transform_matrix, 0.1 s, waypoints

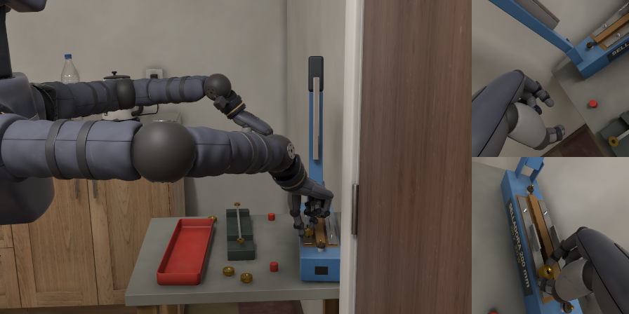R 668 -59 82, 4 3 -100, 80 59 5, 8, tips 15 31 124, 15 64 125, 7 45 62, -10 42 56, -22 42 51. L 621 275 152, 0 0 -100, -97 24 0, 19, tips 15 -23 125, 15 -70 126, 6 -43 74, -10 -41 66, -22 -39 59. Base. Camera 375 -1163 525, 13 96 -24, 99 -14 -2
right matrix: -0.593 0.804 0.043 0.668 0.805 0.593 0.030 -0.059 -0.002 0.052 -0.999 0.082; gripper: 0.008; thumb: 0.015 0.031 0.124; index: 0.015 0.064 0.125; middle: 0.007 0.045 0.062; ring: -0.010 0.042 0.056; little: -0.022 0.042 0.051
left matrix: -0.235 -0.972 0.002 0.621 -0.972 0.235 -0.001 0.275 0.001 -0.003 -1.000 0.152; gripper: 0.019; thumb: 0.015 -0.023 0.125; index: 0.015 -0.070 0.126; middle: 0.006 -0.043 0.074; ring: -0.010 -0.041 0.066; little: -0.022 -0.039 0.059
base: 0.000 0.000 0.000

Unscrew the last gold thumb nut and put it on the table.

right matrix: -0.590 0.806 0.045 0.669 0.807 0.589 0.033 -0.058 0.000 0.055 -0.998 0.084; gripper: 0.000; thumb: 0.016 0.046 0.120; index: 0.017 0.051 0.121; ring: -0.010 0.043 0.056; little: -0.021 0.041 0.051
left matrix: -0.235 -0.972 0.002 0.621 -0.972 0.235 -0.002 0.275 0.001 -0.003 -1.000 0.152; ring: -0.010 -0.041 0.065; little: -0.021 -0.039 0.059
